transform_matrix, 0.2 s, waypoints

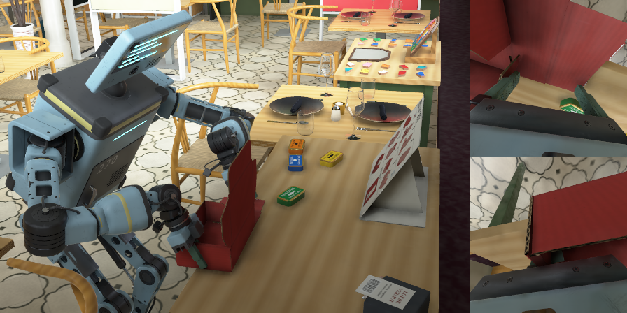R 531 -213 802, 46 7 -89, -16 99 0, 9. L 514 112 818, 44 -7 -89, -15 98 -15, 110. Base. Camera 1196 -1307 1692, -41 81 -42, 90 44 -4
right matrix: -0.874 -0.164 0.458 0.531 -0.146 0.987 0.074 -0.213 -0.464 -0.003 -0.886 0.802; gripper: 0.009
left matrix: -0.884 -0.153 0.441 0.514 -0.203 0.977 -0.069 0.112 -0.421 -0.150 -0.895 0.818; gripper: 0.110
base: 0.000 0.000 0.000

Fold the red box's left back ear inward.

right matrix: -0.875 -0.156 0.459 0.531 -0.139 0.988 0.071 -0.213 -0.464 -0.002 -0.886 0.800; gripper: 0.000
left matrix: -0.886 -0.144 0.440 0.509 -0.203 0.975 -0.090 0.080 -0.416 -0.169 -0.894 0.815
